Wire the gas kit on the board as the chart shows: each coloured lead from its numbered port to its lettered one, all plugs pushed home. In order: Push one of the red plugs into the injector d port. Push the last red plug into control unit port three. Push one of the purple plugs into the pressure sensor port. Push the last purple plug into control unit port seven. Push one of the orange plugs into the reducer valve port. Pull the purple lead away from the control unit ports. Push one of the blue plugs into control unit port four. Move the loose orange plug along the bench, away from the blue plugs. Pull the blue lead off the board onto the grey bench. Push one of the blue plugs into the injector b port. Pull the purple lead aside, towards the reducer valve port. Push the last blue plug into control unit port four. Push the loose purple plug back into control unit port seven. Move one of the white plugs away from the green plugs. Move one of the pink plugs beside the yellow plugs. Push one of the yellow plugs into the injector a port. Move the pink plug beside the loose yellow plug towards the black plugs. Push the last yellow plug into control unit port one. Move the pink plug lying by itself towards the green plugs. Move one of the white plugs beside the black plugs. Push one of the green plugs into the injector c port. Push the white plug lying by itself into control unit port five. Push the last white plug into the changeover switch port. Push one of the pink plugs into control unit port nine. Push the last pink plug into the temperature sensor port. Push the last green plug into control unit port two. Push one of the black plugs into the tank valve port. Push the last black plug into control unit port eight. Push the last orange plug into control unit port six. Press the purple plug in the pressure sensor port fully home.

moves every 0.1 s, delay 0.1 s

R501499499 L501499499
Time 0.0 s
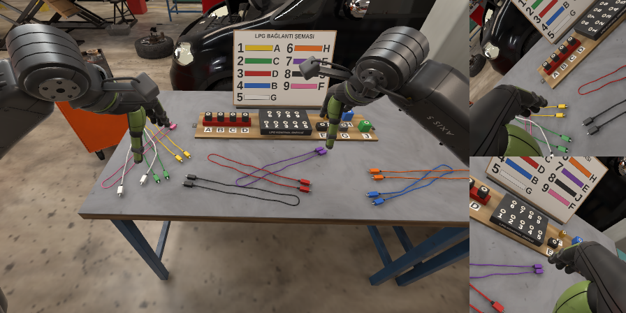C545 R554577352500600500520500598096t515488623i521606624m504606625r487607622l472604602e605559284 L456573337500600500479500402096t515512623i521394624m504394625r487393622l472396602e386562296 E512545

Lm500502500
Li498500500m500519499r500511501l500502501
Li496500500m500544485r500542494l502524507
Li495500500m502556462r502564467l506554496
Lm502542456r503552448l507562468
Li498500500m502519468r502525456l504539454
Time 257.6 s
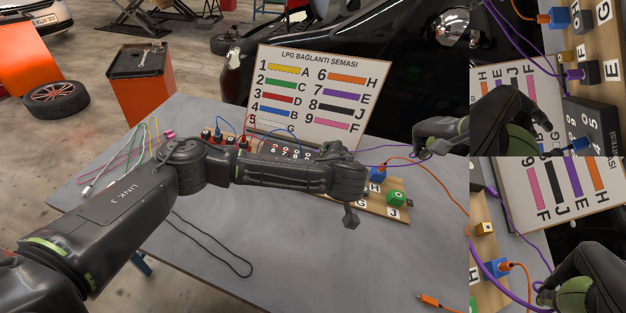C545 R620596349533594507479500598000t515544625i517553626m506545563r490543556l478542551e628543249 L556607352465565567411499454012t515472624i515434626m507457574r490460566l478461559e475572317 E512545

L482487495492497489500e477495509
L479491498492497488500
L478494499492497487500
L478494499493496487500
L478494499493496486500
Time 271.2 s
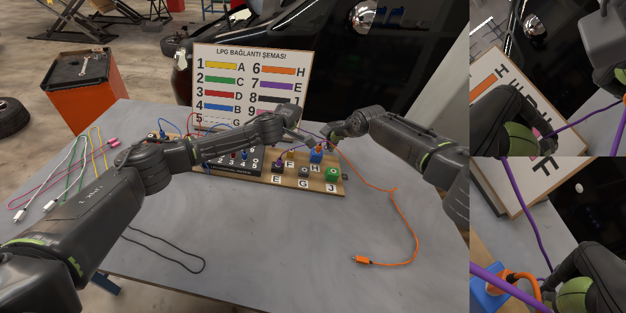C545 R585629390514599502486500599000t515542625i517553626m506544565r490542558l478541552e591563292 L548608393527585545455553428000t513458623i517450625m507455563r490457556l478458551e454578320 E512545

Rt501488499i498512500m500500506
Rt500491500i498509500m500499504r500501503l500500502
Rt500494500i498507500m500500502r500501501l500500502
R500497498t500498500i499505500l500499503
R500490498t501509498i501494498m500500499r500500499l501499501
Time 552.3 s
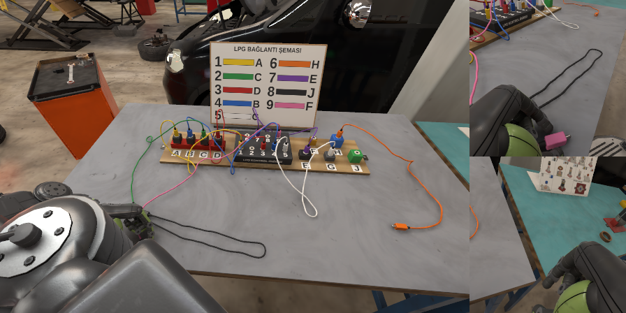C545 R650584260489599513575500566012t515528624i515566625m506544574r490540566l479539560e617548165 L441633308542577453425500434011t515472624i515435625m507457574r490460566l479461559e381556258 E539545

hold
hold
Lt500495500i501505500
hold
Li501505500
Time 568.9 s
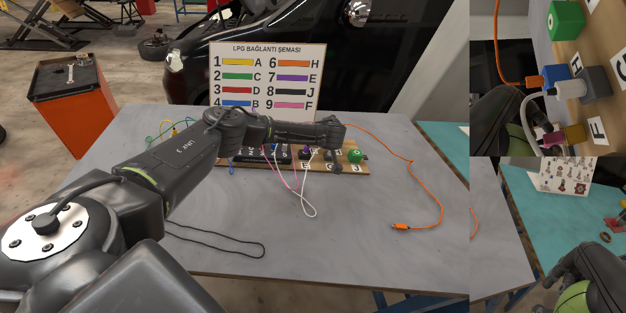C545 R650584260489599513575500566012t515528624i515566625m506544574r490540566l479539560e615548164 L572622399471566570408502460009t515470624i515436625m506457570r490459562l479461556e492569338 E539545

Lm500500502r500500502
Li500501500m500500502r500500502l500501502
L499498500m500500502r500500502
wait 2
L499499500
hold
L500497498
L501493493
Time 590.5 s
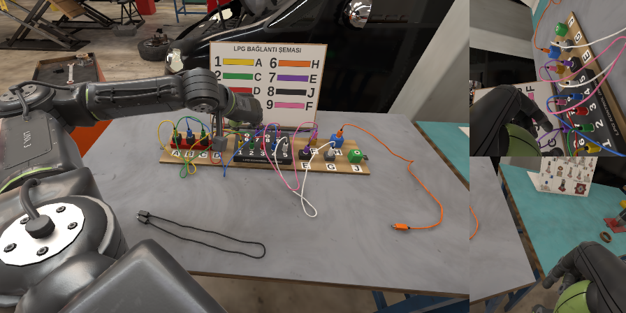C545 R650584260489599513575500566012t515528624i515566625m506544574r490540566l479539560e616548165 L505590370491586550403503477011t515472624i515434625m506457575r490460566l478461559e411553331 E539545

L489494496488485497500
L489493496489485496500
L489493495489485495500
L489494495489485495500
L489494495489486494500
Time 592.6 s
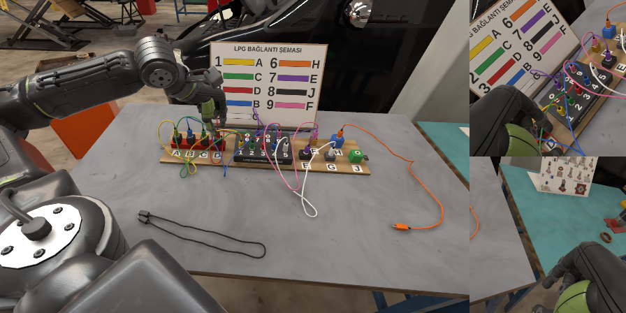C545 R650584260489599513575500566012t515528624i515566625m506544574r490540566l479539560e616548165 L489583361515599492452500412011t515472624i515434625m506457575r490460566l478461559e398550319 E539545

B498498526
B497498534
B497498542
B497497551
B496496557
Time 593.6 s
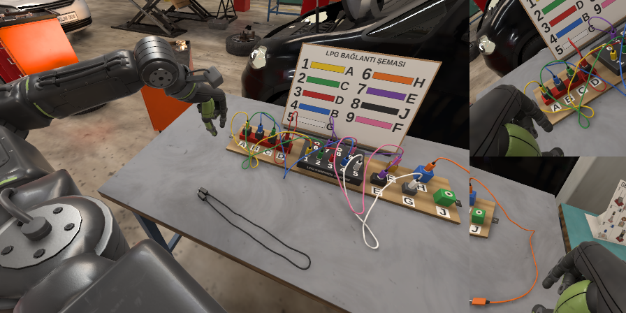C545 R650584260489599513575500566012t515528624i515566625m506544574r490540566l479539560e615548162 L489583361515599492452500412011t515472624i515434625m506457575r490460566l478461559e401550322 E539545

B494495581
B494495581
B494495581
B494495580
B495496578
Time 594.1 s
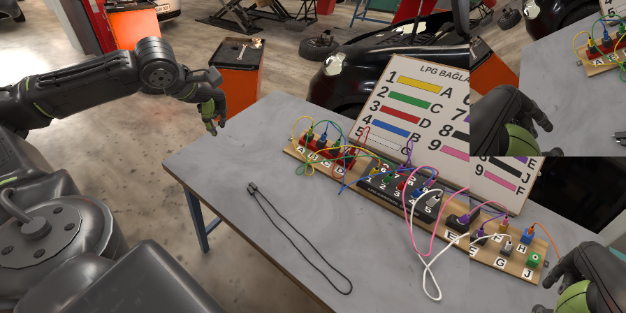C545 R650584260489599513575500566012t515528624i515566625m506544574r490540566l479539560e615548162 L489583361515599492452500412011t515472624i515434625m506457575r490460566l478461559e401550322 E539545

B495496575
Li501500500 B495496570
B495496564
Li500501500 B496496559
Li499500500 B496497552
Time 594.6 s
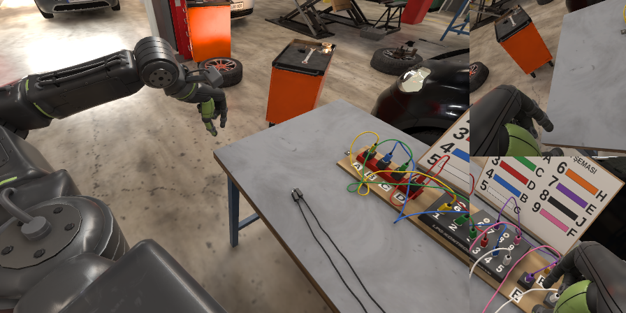C545 R650584260489599513575500566012t515528624i515566625m506544574r490540566l479539560e615548163 L489583361515599492452500412011t515472624i516434625m506457575r490460566l478461559e400550321 E539545

B497498544
B498498537
B498498529
B498499520
B499499511
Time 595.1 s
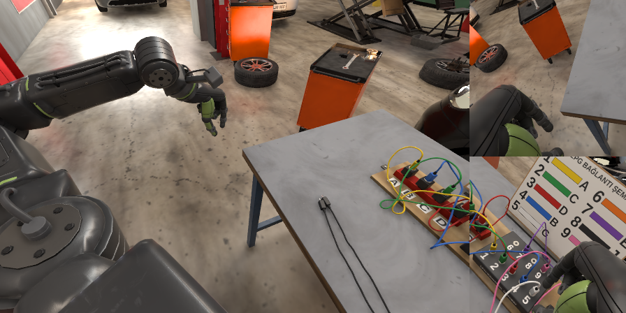C545 R650584260489599513575500566012t515528624i515566625m506544574r490540566l479539560e616548164 L489583361515599492452500412011t515472624i515434625m506457575r490460566l478461559e399550319 E539545

hold
hold
hold
hold
hold
E499500
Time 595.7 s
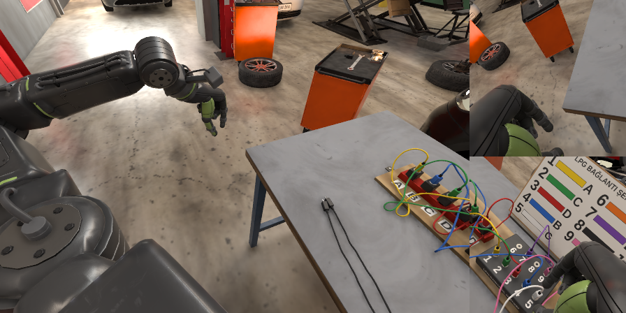C545 R650584260489599513575500566012t515528624i515566625m506544574r490540566l479539560e616548165 L489583361515599492452500412011t515472624i515434625m506457575r490460566l478461559e398550318 E539545

E486500
E461500
E429500
E397500
E372500
E355500
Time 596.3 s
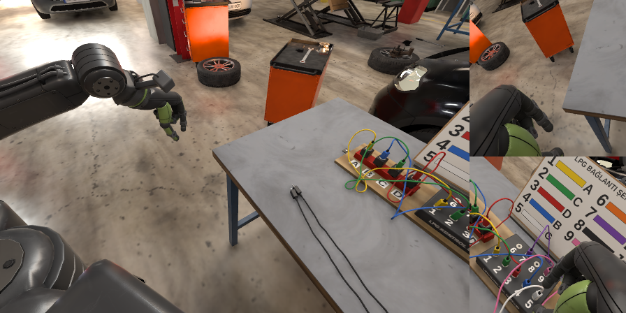C545 R638584297486599510557500582012t515528624i515566625m506544574r490540566l479539560e629548196 L457583354516599496475500403011t515472624i515434625m506457575r490460566l478461559e379550290 E525545

E350500
E356500
E373500
E401500
E435500
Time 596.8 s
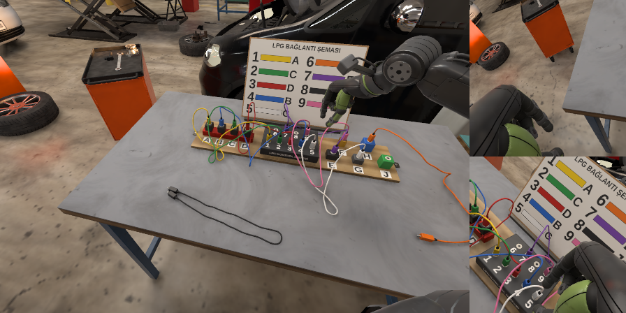C545 R552584375483599497483500599012t515528624i515566625m506544574r490540566l479539560e616548297 L382583289514599508550500413011t515472624i515434625m506457575r490460566l478461559e371550189 E480545

hold
hold
hold
hold
hold
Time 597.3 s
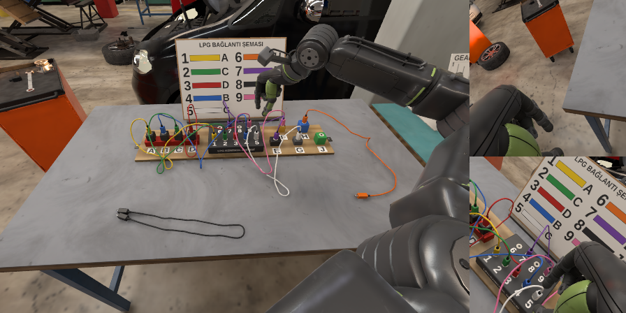C545 R518584383484599493461500592012t515528624i515566625m506544574r490540566l479539560e598548321 L372583261512599511568500427011t515472624i515434625m506457575r490460566l478461559e384550162 E467545

hold
R499499499
R495501496500501501500
R488504491499503503500
R478508485498505504500
R468511479498506505500
R463513475498506506500
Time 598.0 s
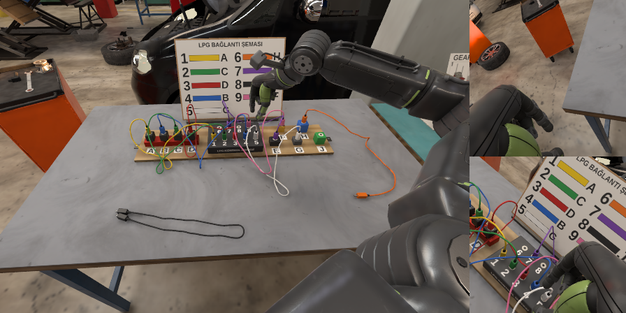C545 R513586379480598493465500594012t515528624i515566625m506544574r490540566l479539560e597548322 L372583261512599511568500427011t515472624i515434625m506457575r490460566l478461559e384550162 E467545

R461514474498506506500
R461514474498506506500
R461514474498507506500e479499516
R461514474499507507500
R461514474499507507500
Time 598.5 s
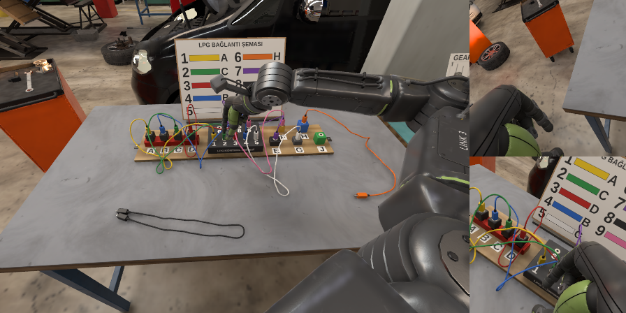C545 R491593366469595492477500597012t515528624i515566625m506544574r490540566l479539560e588549330 L372583261512599511568500427011t515472624i515434625m506457575r490460566l478461559e384550162 E467545

R461514473499506507500
R461514474499506506500
R462514474499507506500
R462514474499507507500e455511514
R462514474499507507500e455511512
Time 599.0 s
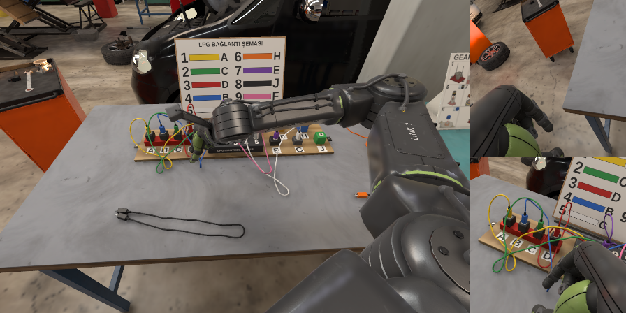C545 R469601352457590495489500599012t515528624i515566625m506544574r490540566l479539560e569553339 L372583261512599511568500427011t515472624i515434625m506457575r490460566l478461559e384550162 E467545

R461515474500506507500
R461515473500506506500
R462514473500507506500
R462514474500507507500e450519497
R464514476500507507500e452518493
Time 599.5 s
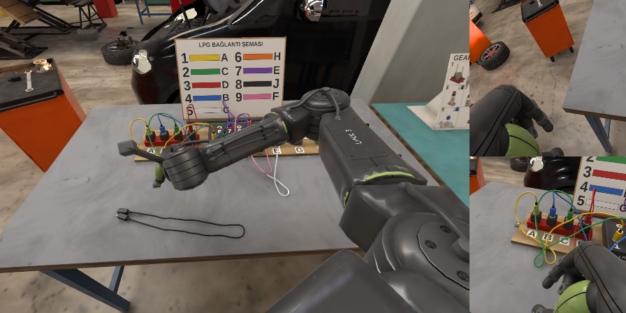C545 R447610338447585501501500600012t515528624i515566625m506544574r490540566l479539560e542563343 L372583261512599511568500427011t515472624i515434625m506457575r490460566l478461559e384550162 E467545

R471515480501506506500e460519490
R479518485501506506500e470521489
R488523492500505506500e482521490
R495527497500504504500
R498521500
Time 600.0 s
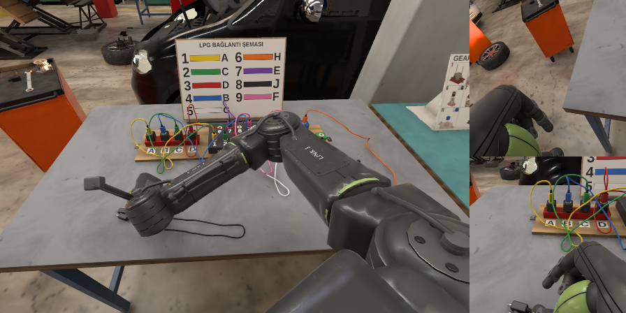C545 R433620329438578508513500599012t515528624i515566625m506544574r490540566l479539560e524573338 L373583261512599511568500427011t515472624i515434625m506457575r490460566l478461559e385550162 E467545

R499514500e499513495
R500507500e501509497
R501502500
hold
hold
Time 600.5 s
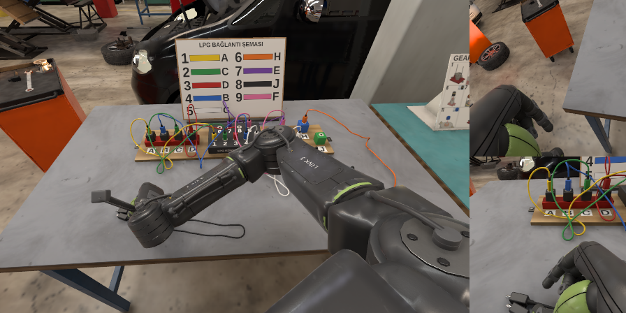C545 R431627329437577509514500599012t515528624i515566625m506544574r490540566l479539560e523579336 L373583261512599511568500427011t515472624i515434625m506457575r490460566l478461559e385550162 E467545

hold
hold
R501498500
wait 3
R491500503500499495500
R480501505499499490500
R475502506498498488500
R475502506498498488500
R476501506499498488500
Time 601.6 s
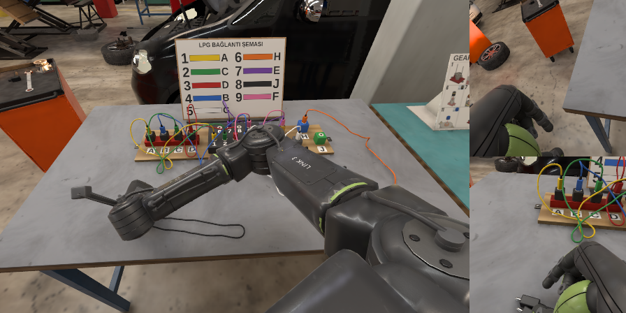C545 R424628331447584507512500599012t515528624i515566625m506544574r490540566l479539560e515577334 L372583261512599511568500427011t515472624i515434625m506457575r490460566l478461559e385550162 E467545

R479502505499498489500e470490488
R488506503499499493500
R497510500
R502511499
R502508501
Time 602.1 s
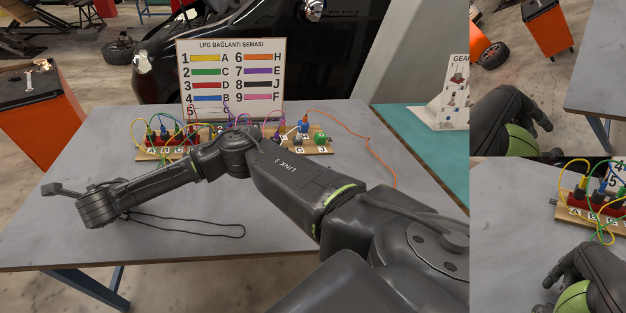C545 R416632333461592504510500600012t515528624i515566625m506544574r490540566l479539560e504575329 L373583261512599511568500427011t515472624i515434625m506457575r490460566l478461559e385550162 E467545

R503504505
R505501507
R510500508
R513500506t499502500
R513500504t498502500
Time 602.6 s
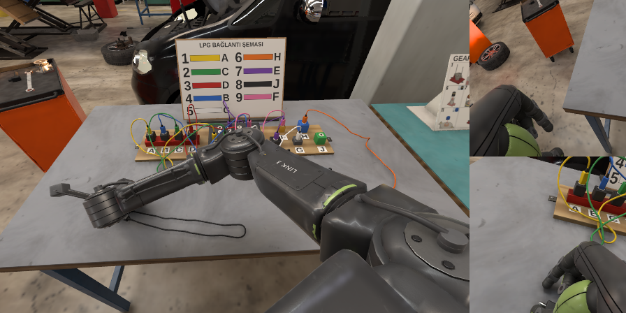C545 R417634335460592504510500600013t516527624i515565625m506544574r490540566l479539560e506576330 L373583261512599511568500427011t515472624i515434625m506457575r490460566l478461559e385550162 E467545

R511500502
R509500503
R506500504t497501500e504497503
hold
R503499501
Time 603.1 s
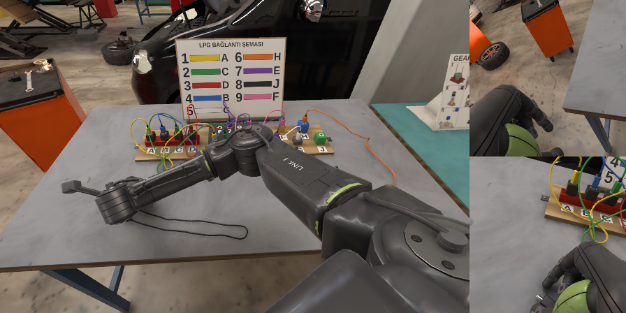C545 R421634337460592504510500600012t516528625i515565625m506544574r490540566l479539560e510576332 L373583261512599511568500427011t515472624i515434625m506457575r490460566l478461559e385550162 E467545

R502492499
R503484498501500501500t497502499
R512484497501500508500t500500499
R523490496502500515500t501499500
R528494496502500518500e540508511
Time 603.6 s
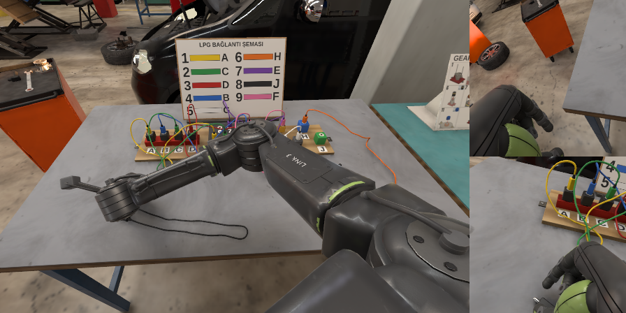C545 R424629337456590505510499599010t514530624i515565625m506544574r490540566l479539560e514574334 L373583261512599511568500427011t515472624i515434625m506457575r490460566l478461559e385550162 E467545

R526494496501500518500e537507508
R516496497501500511500
R505499499500500504500
hold
hold
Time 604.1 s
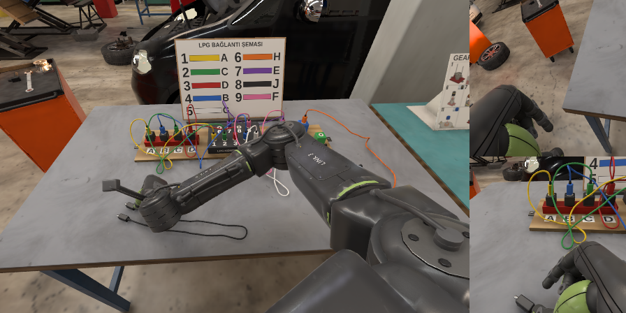C545 R432627335436577507510500599011t514528624i515565625m506544574r490540566l479539560e528578338 L372583261512599511568500427011t515472624i515434625m506457575r490460566l478461559e384550162 E467545

R504499496500505500500
R506499493500511500500
R505499491500513500500e484515490
R504499492501514500500e485520488
R504500492501514500500e484518487
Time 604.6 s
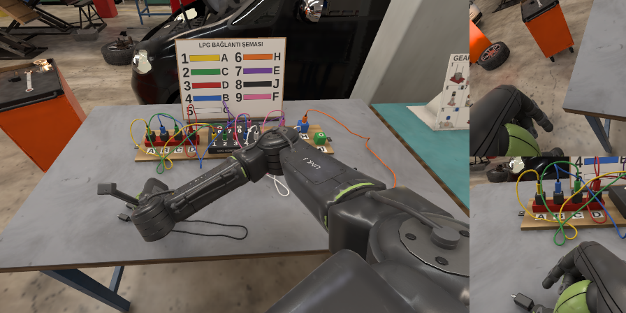C545 R433627333438577514523500597011t514528624i515565625m506544574r490540566l479539560e524581335 L372583261512599511568500427011t515472624i515434625m506457575r490460566l478461559e384550162 E467545

R504500492500513500500
R503499495500508500500
hold
hold
hold
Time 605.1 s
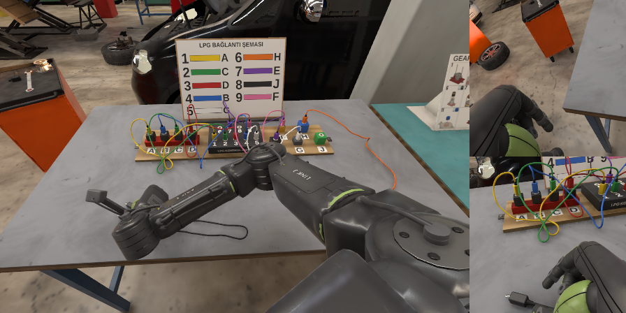C545 R435627331441577526540499592011t514528624i515565625m506544574r490540566l479539560e519587331 L373583261512599511568500427011t515472624i515434625m506457575r490460566l478461559e385550162 E467545

R495503502
R490506505
R488507505
R488507505
R490508504
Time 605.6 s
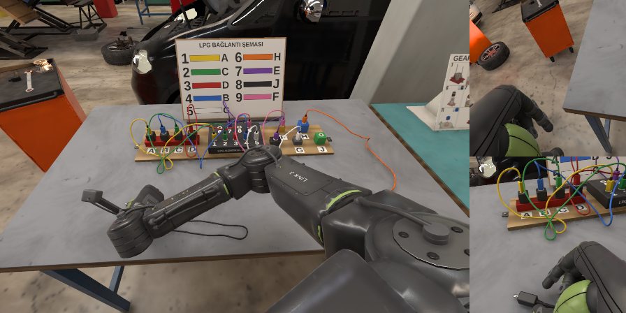C545 R430630333442577526539499592011t514528624i515565625m506544574r490540566l479539560e516588330 L373583261512599511568500427011t515472624i515434625m506457575r490460566l478461559e385550162 E467545

R493508503500500501500
R495508503e498510493
R496507502e498511493
R497505501e498507495
R498503501
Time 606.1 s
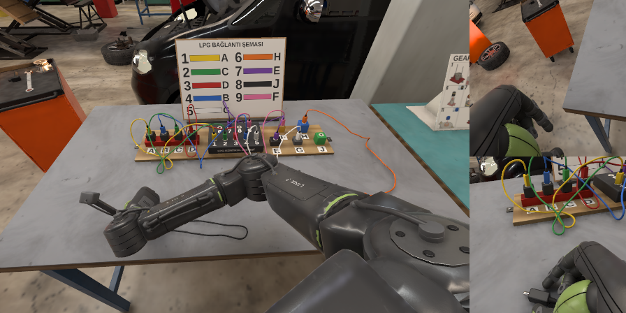C545 R426634334441576526539500592011t515529624i515565625m506544574r490540566l479539560e514591327 L373583261512599511568500427011t515472624i515434625m506457575r490460566l478461559e384550162 E467545

Rt500504500i500496500
R500503501
Ri501495500
Rt500504500i501494500
Rt499505500
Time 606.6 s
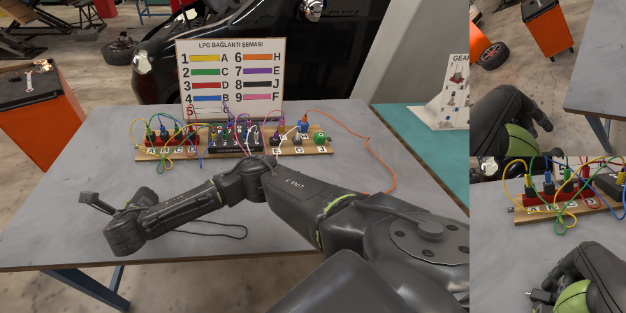C545 R425634335441576526539500592007t516531624i516562626m506544574r490540566l479539560e514592327 L372583261512599511568500427011t515472624i515434625m506457575r490460566l478461559e384550162 E467545

Ri500495500
Rt499503500i500499500
Rt500511496i502488495m500500499r500500499l500501499
Rt501522491i504477490m500500497r500500497l501500498
Rt503531486i506470485l501500497
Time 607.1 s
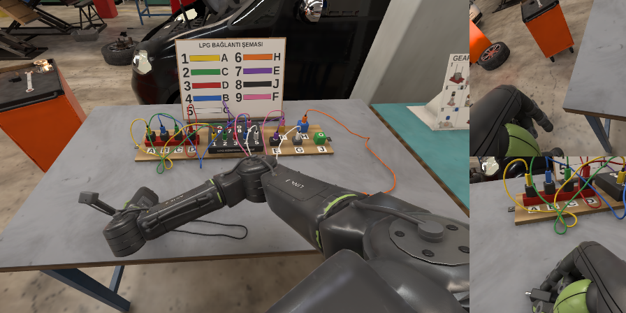C545 R425635334440576525539500592003t516533625i516557625m506544574r490540566l479539559e514592327 L372583261512599511568500427011t515472624i515434625m506457575r490460566l478461559e384550162 E467545

Ri505473486m500500497r500500497l501500497
Rm500500497r500500497
Rm500500497r500500497l501500498
Ri505473486m500500497r500500497l500500498
hold
R502501502m500500497r500501497l500500498
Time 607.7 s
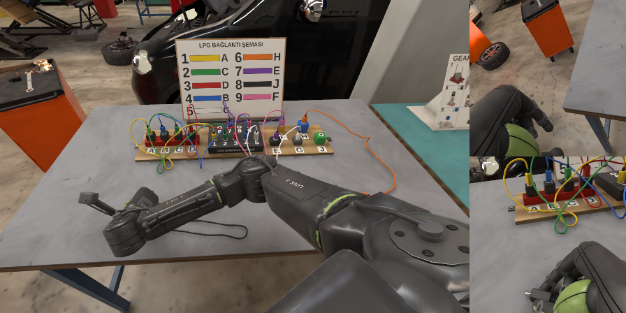C545 R425635334440576525539500592001t517534624i517556625m506544568r490540560l479539554e514592327 L373583261512599511568500427011t515472624i515434625m506457575r490460566l478461559e384550162 E467545

R505493504500500498500
R508482506499498497500m500500497r500501498l500501498
R513473506499496497500t502527488i504476488m500500497r500501498
R519469507499494495500t501519493i502483493e517480518
R526470509498491493500t500514496i501488496m500501498l500501499e525475521
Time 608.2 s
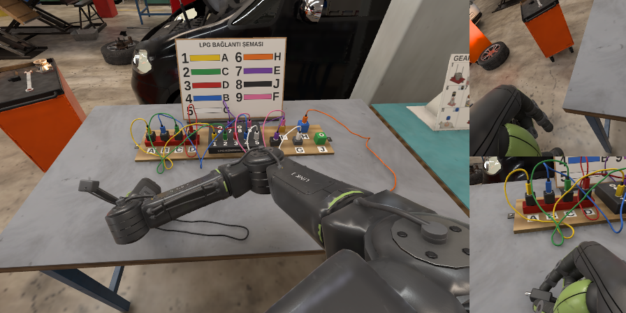C545 R430627336443579522535500594001t516534624i516557625m506544564r490541557l478540552e517589329 L373583261512599511568500427011t515472624i515434625m506457575r490460566l478461559e385550162 E467545

R532471512497489492500t501515495i503486495m500501498r499501499
R537473513497487491500l500501499
R540475513498486490500t501514495i502486495r499502499
R541476513499486490500e545473512
R541476513499487490500e544473508
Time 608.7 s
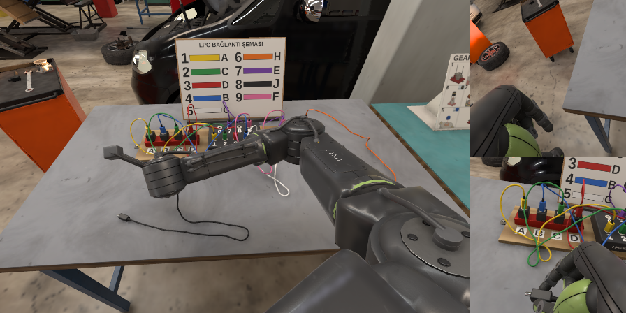C545 R448613342454589507513499599002t516534624i516558626m506545562r490543556l478541551e536576339 L373583261512599511568500427011t515472624i515434625m506457575r490460566l478461559e384550162 E467545

R540476513499487490500e544474504
R540476513500486490500e545475500
R540478512500486490500e543477496
R540480512501486489500
R539484511502487489500
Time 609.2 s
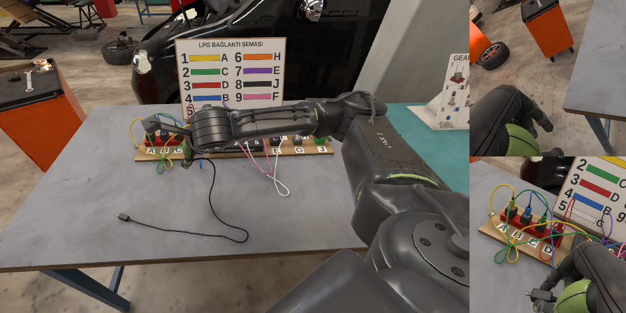C545 R470601349471596497488500599002t516534624i516558625m506545562r490543556l478541551e560562341 L372583261512599511568500427011t515472624i515434625m506457575r490460566l478461559e384550162 E467545

R539488509502488489500
R539491508503488488500
R538493507503488488500
R538495507504488489500
R538496506505488489500
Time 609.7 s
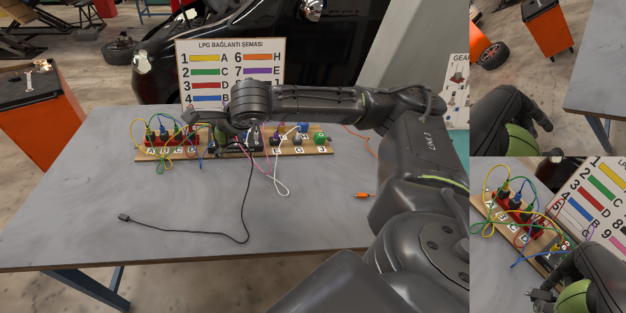C545 R491596354493600498465500594002t516534624i516558626m506545562r490543556l478541551e579555335 L372583261512599511568500427011t515472624i515434625m506457575r490460566l478461559e384550162 E467545

R538496506505488489500
R537496506505488489500
R538496506506488489500
R537496506507488490500
R538497505507488490500
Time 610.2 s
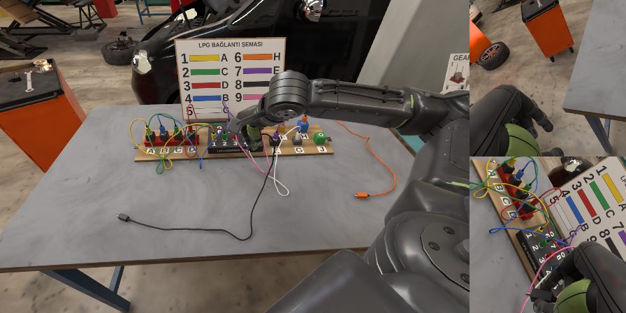C545 R513594358513599509445500583002t516534624i516558626m506545562r490543556l478541551e595553324 L372583261512599511568500427011t515472624i515434625m506457575r490460566l478461559e384550162 E467545

R538497505507488490500
R538497506508488490500
R538498507508488491500
R538500509509488492500
R538502512509488492500e522499465
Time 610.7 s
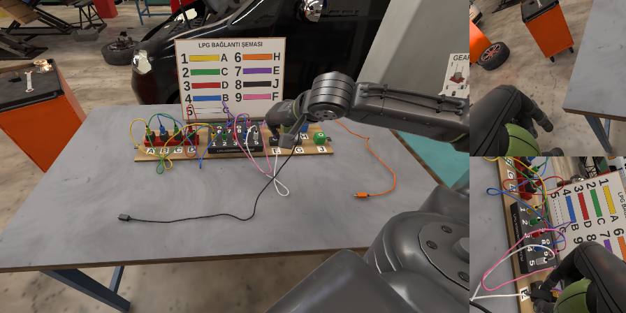C545 R533593363526593528427500568002t516534624i516558626m506545562r490543556l478541551e609551308 L372583261512599511568500427011t515472624i515434625m506457575r490460566l478461559e384550162 E467545

R538505517509488492500t502516494i503483493
R537507523510488492500t501513496i502486495
R537510527511489493500t502515495i503485494
R537511529511489494500t501518494i503482493
R537513529511489494500t502521492i504479491
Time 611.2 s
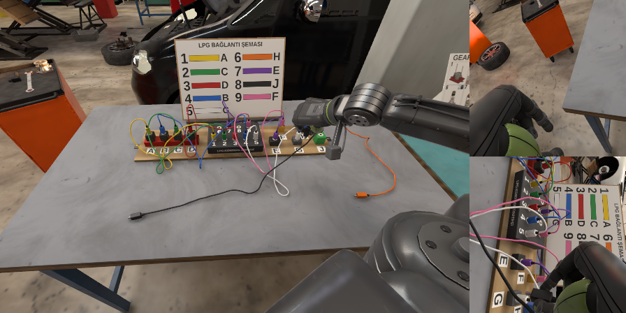C545 R554597375529581550414500551002t516534624i516558625m506545562r490543556l478541551e617549292 L372583261512599511568500427011t515472624i515434625m506457575r490460566l478461559e384550162 E467545

R537512528511489494500t502524490i504476489e503497490
R534511526511489495500t502521492i504479491
R529509523510490496500t501519493i503480492
R524508519508492497500t500513496i501486495
R519507517507494498500
